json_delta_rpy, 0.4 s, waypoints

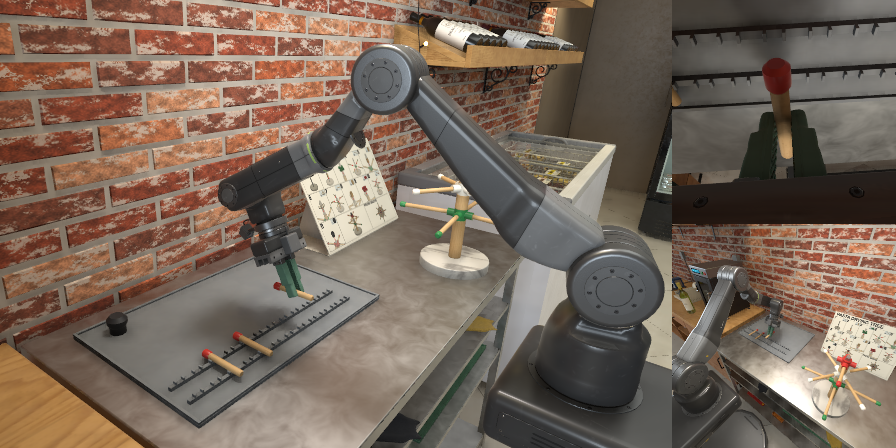R 596 76 94, -45 -2 -89, 4 -100 0, 11. Base. Camera 18 759 577, 54 -76 -35, -81 -59 5

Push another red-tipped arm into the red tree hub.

{"arm": {"position": {"x": -5.5, "y": -135.3, "z": 60.9}, "rotation": {"roll": -0.8, "pitch": 3.7, "yaw": 2.2}, "grip": 0.00}, "base": {"forward": -0.2, "left": -0.2, "turn_left": 0.0}}
